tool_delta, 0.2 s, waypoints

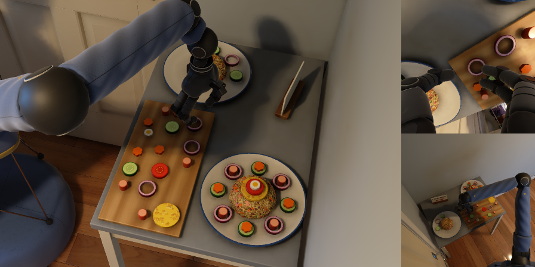R 16 1124 916, -1 100 0, -74 -1 -68, 51, tips 0 -38 161, 15 36 163, -15 36 162. Base. Camera 1181, 1 80 60, 100 -2 0

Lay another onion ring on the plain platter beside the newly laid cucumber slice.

R500505499500501482499t500500500i500500500m500500500 B500500500
